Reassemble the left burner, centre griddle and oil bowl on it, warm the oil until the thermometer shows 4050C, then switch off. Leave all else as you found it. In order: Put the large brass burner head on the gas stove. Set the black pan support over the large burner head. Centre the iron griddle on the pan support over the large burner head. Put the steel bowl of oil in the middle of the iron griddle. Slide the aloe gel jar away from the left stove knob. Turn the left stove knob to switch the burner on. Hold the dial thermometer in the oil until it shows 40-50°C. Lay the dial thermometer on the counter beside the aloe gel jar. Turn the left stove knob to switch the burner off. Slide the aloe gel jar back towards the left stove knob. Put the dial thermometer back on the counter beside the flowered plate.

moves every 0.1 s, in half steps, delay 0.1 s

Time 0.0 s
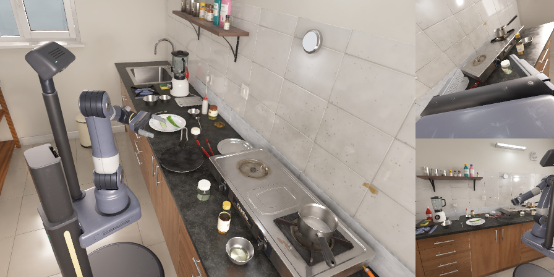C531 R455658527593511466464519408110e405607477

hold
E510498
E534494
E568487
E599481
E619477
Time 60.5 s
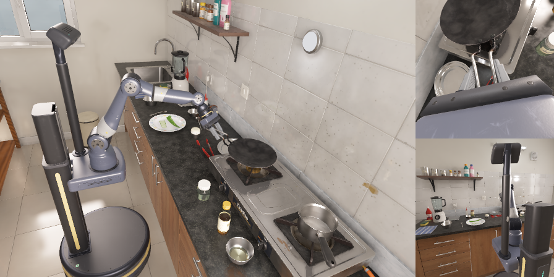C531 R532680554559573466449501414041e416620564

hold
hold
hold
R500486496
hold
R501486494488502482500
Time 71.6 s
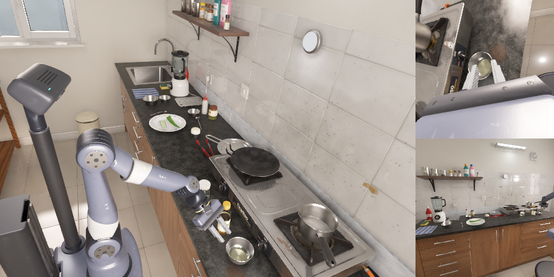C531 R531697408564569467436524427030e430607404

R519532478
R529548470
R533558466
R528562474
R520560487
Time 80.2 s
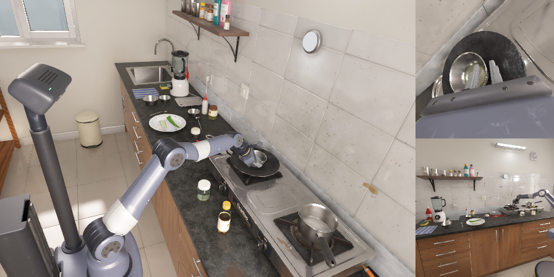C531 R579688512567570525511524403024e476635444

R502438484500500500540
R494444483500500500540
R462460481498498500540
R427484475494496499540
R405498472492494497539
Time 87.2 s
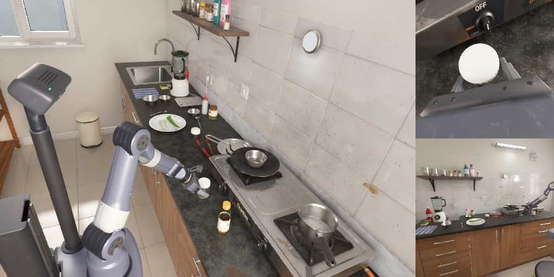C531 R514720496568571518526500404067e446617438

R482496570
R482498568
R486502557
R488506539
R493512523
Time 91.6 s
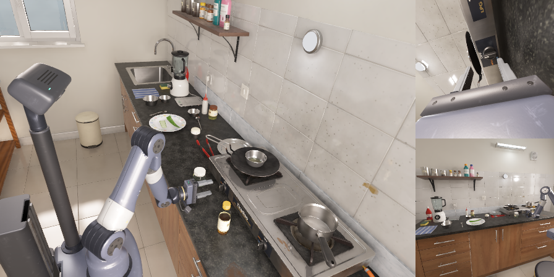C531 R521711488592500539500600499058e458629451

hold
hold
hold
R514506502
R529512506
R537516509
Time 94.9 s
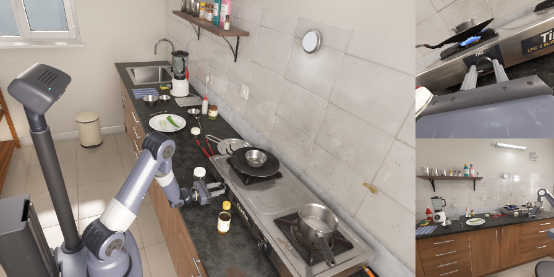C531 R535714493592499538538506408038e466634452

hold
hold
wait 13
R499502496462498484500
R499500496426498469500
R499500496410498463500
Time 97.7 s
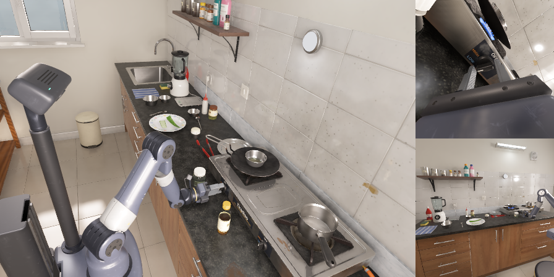C531 R534714493592499538512406469053e466634452

R500498498
hold
hold
hold
R477496489
R456490480502500502512
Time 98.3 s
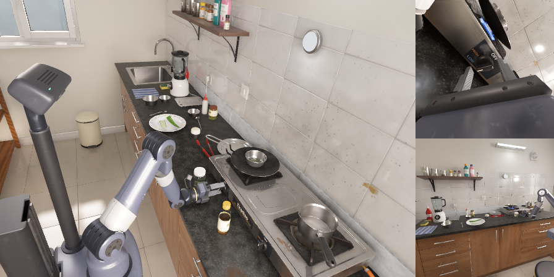C531 R534714492592500539513406469058e466634452

R457474474506504503500
R476458468510510501500
R498446459520522503500
R517438448529534506500
R527434441535540507500
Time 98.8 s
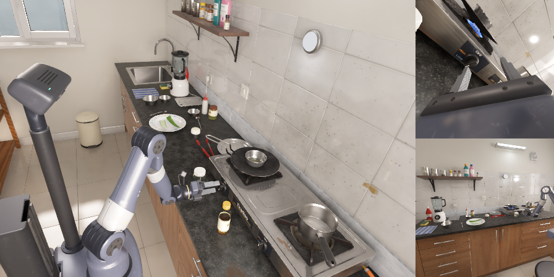C531 R528704484596499528511410458070e458626448

R525432437537540507500
R522440445533536507500
R519448450529534506500
R513464465522524503500
R507476477512514502500
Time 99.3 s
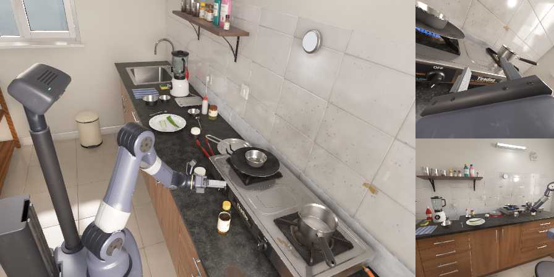C531 R534688469600502494497429430070e449617436

R504486486506508501500
hold
hold
hold
B500502500
B500506500
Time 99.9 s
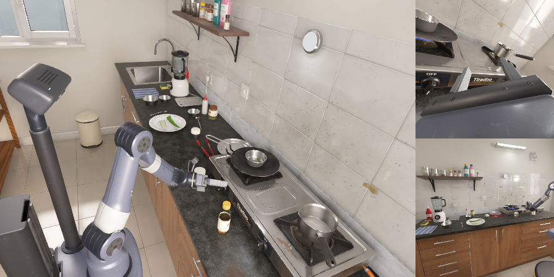C531 R534687467599503490495431428070e448616435

B501511500
B501516500
B501521500
B501525500
B501529500
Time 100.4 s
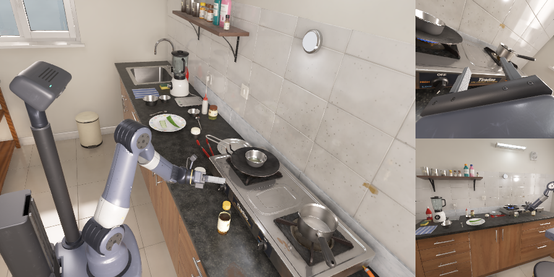C531 R532687475599503490495431428070e445616444

B501532500
B502537500
B502541500
B502544500
B502549500
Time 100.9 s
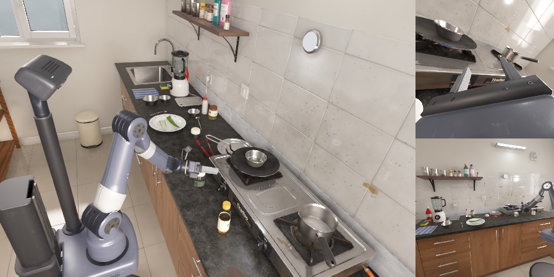C531 R525687493599503490495431428070e438616463

B503552500
B503555500
B503558501
B503562501
B503564500
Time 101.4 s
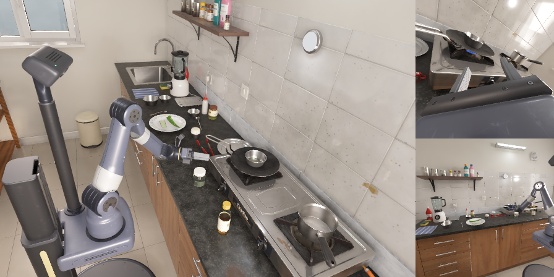C531 R514687521599503490495431428070e426616492

B503565500
B503567500
B503570500
B503571500
B503573500
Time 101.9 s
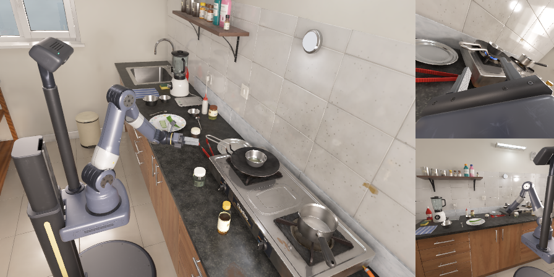C531 R502687552599503490495431428070e416616519

B504575500
B504575500
B504574500
B503575500
B503575501
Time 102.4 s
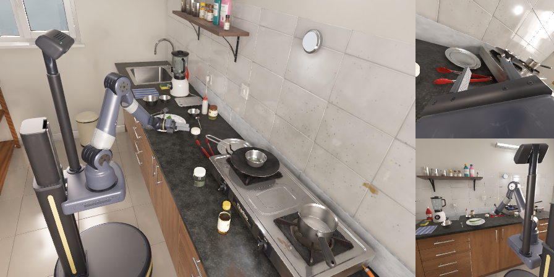C531 R486687593599503490495431428070e398616564

B503575501
B504574500
B504574500
B504574500
B503571500
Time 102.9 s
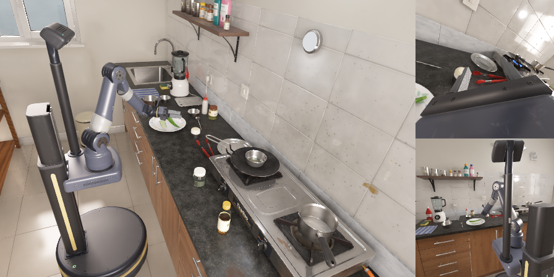C531 R471687631600503491495431428070e383616602

B503570500
B503568500
B503564500
B503563500
B503561500
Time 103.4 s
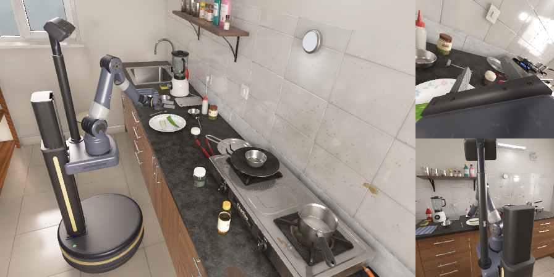C531 R457687665600503490495431428070e370616636

B503557500
B503553500
B502550500
B502548500
B502544500
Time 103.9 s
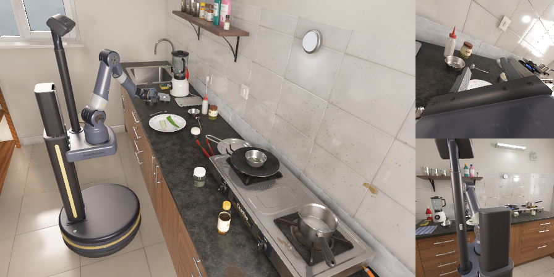C531 R447687691600503490495431428070e361616658

B502539501
B502536500
B501532500
B501528500
B501523500
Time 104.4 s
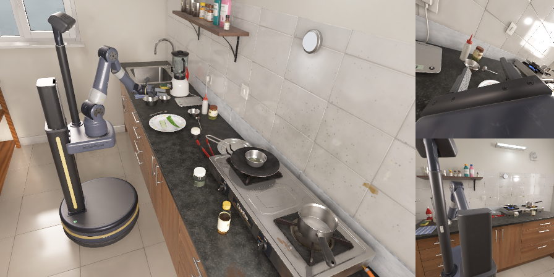C531 R439687711600503491495431428070e354616677

B501519500
B501514500
B501509500
B500505500
hold
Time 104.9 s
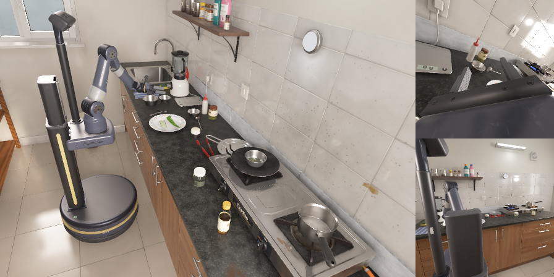C531 R436687719600503491495431428070e350616686

hold
hold
hold
R516500490508508501500
R533502481516518502500
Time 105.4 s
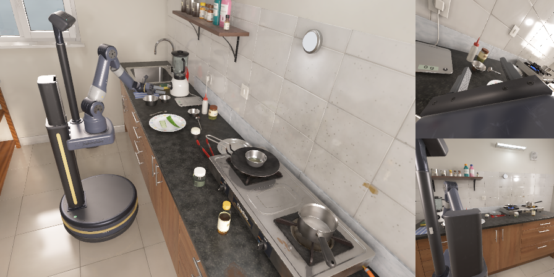C531 R436687720599503490495431428070e351616687

R555504472523528505500
R568504465531536507500
R579506459537542507500
R583508457541546508500
R583508457541546508500
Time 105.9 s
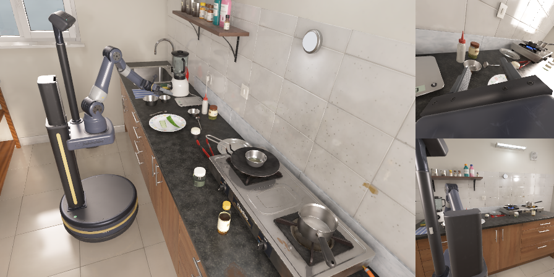C531 R453688711591516462473452416070e361622690

R581508459541546508500
R583508457541546508500
R583510459541546508500
R578508461539546508500
R578508465539544508500
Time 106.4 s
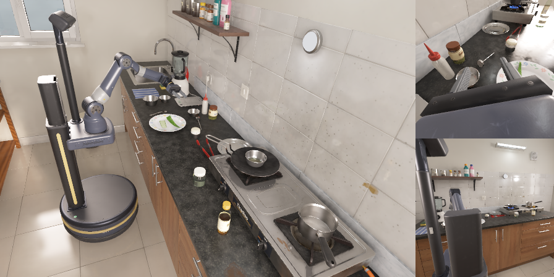C531 R476692701566542438439481423070e379633691

R571508468538540505500
R565506471534536505500
R556512476530534504500
R549528481526528504500
R537542485518520503500
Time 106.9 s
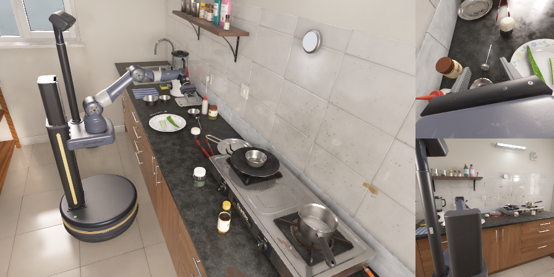C531 R494696694539567437416497446070e399657691

R516548490508510499500
R503540496
R498518500
hold
R500500498
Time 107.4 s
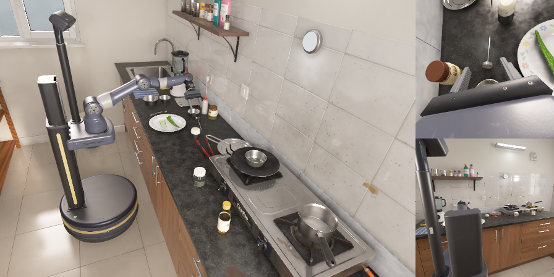C531 R497705692534571438413500452070e402663691

R500498498
R498498498
hold
hold
hold
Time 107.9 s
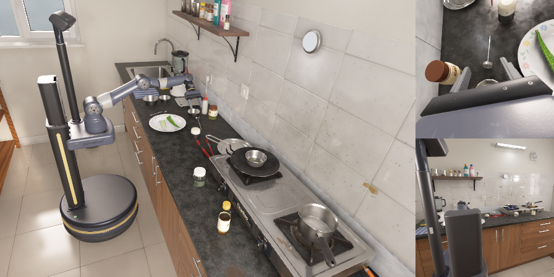C531 R498705692535570438413500451070e402663691

hold
hold
hold
R496498497
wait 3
R503516492500500500488
R506536485
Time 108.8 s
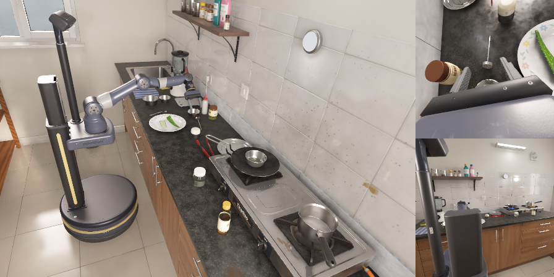C531 R497705692535570438413500451069e402663691

R509556477
R512562475
R510558475
R509546479
R506534485
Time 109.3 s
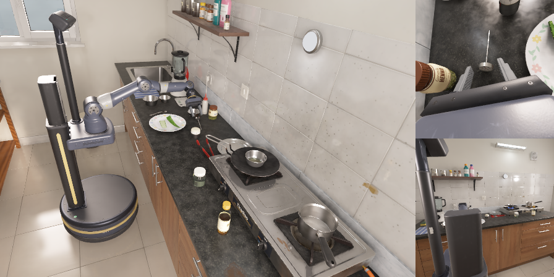C531 R500719687534570438413500452058e404666689

R504526488
R501512494
hold
hold
hold
